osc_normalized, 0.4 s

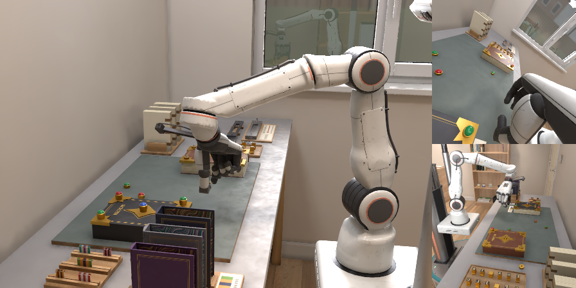R 486 -15 891, 0 -5 -100, -21 -98 5, 19, tips 24 38 154, 24 95 156, 9 62 105, -14 57 94, -30 55 85. Base. Camera 297 1259 1423, 13 -95 -30, -99 -14 1

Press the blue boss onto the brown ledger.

[0.109, 0.605, -0.154, 0.001, 0.001, 0.231, 0.73, 0.000, 0.000, 0.000, 0.000, 0.000, 0.000, 0.000, 0.000, 0.000, 0.000, 0.000, 0.000, 0.000, 0.000, 0.000, 0.000, 0.000, 0.000]
